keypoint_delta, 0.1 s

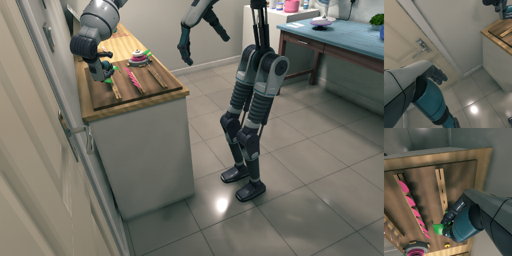R -448 454 1247, 17 25 95, -38 91 -17, 0, tips 21 47 153, 34 65 155, 9 65 154. L 27 251 823, 27 96 12, 87 -30 39, 119, tips 22 14 152, 30 -130 154, 6 -130 154. Base. Camera 1398, -4 56 83, 100 7 0

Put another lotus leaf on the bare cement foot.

R502497501502500501502500501t501506499i499496499m500497499 L499499499501501500501501500 B500500500
